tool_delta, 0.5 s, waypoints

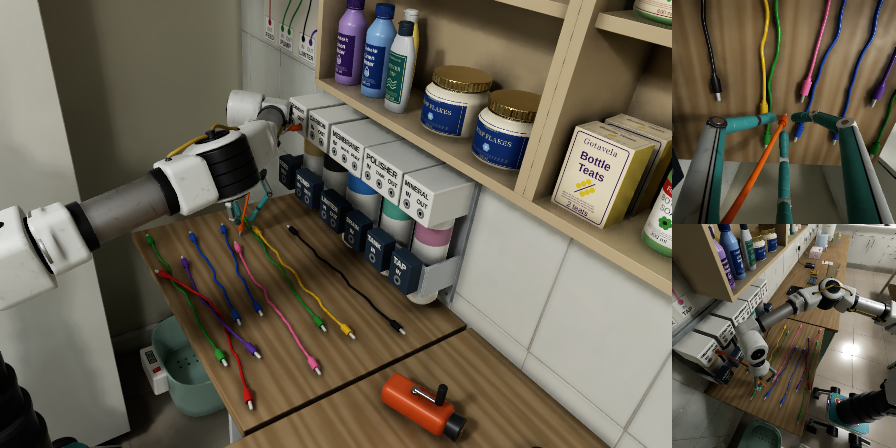R -180 722 1123, -5 100 5, -99 -4 -12, 26, tips 0 -20 199, 17 10 198, -17 10 198. Base. Camera 780, 4 54 84, 100 -8 0

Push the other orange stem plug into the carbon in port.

R493498505500500500505t500498501i503501501m497501501
